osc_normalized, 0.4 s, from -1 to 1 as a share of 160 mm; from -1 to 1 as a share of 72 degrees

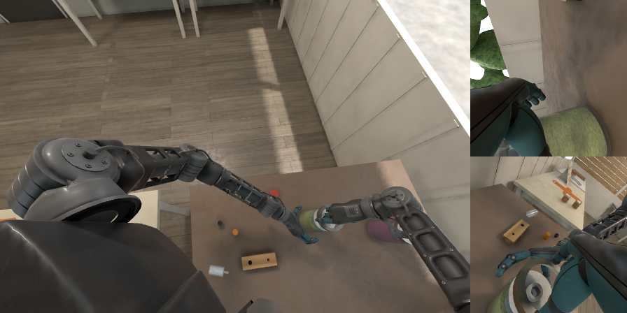R 490 -155 219, 0 0 -100, -86 51 0, 63, tips 15 -7 124, 15 96 126, 7 45 63, -10 43 56. L 447 -140 85, 79 -36 -49, 42 91 0, 96, tips 15 21 118, 21 -115 119, 4 -115 120, -12 -116 116. Base. Head 52 69. Camera 195 44 921, 22 28 -93, 78 -62 0

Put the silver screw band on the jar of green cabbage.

[0.000, 0.000, 0.000, 0.000, 0.000, 0.000, 0.00, 0.000, 0.000, 0.000, 0.000, 0.000, 0.000, 0.000, 0.000, 0.000, 0.000, 0.000, 0.000, 0.164, -0.079, -0.107, 0.000, 0.000, 0.000, -1.00, 0.000, 0.000, 0.000, 0.000, 0.000, 0.000, 0.000, 0.000, 0.000, 0.000, 0.000, 0.000, 0.000, 0.000, 0.000, 0.000, 0.000]
